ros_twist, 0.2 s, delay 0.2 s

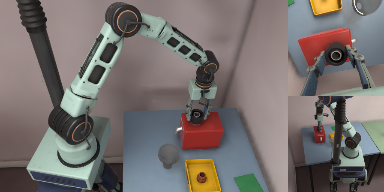R 443 293 184, 0 0 -100, -96 -28 0, 57. Base. Camera 358 -506 1049, -13 70 -70, 98 18 0

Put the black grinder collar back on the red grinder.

twist: {linear: {x: -0.004, y: -0.001, z: -0.003}, angular: {x: -0.02, y: 0.03, z: -2.00}}
gripper: {position: 0.048}
cmd_vel: {linear: {x: 0.000, y: 0.000}, angular: {z: 0.00}}
